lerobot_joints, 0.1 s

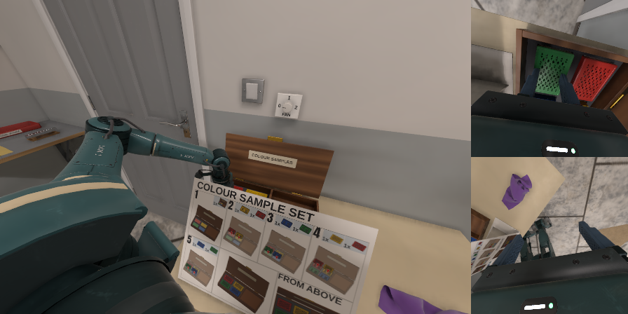R joints 168 70 -135 102 -61 115 -131, 331 -402 415, 0 1 -100, -34 -94 -1, 110. L joints 97 72 -122 106 -95 65 -37, 400 380 44, 1 0 -100, 95 32 1, 40. Torso joints 361. Base. Head 40 33. Camera 96 56 549, 64 54 -54, 64 -77 0
{"right_j1.pos": 168.0, "right_j2.pos": 70.0, "right_j3.pos": -135.1, "right_j4.pos": 102.4, "right_j5.pos": -61.2, "right_j6.pos": 114.6, "right_j7.pos": -131.2, "right_grip.pos": 100, "left_j1.pos": 97.2, "left_j2.pos": 71.5, "left_j3.pos": -122.2, "left_j4.pos": 105.6, "left_j5.pos": -95.0, "left_j6.pos": 64.7, "left_j7.pos": -37.0, "left_grip.pos": 36, "t1.pos": 360.5, "forward.pos": 0.0, "left.pos": 0.0, "turn_left.pos": 0.0, "pan.pos": 40.0, "tilt.pos": 33.1}

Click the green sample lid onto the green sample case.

{"right_j1.pos": 167.8, "right_j2.pos": 69.6, "right_j3.pos": -135.1, "right_j4.pos": 102.1, "right_j5.pos": -61.0, "right_j6.pos": 114.5, "right_j7.pos": -131.2, "right_grip.pos": 100, "left_j1.pos": 97.1, "left_j2.pos": 71.5, "left_j3.pos": -121.9, "left_j4.pos": 105.3, "left_j5.pos": -94.7, "left_j6.pos": 64.9, "left_j7.pos": -37.3, "left_grip.pos": 36, "t1.pos": 359.5, "forward.pos": 0.0, "left.pos": -0.2, "turn_left.pos": 0.0, "pan.pos": 39.9, "tilt.pos": 33.0}
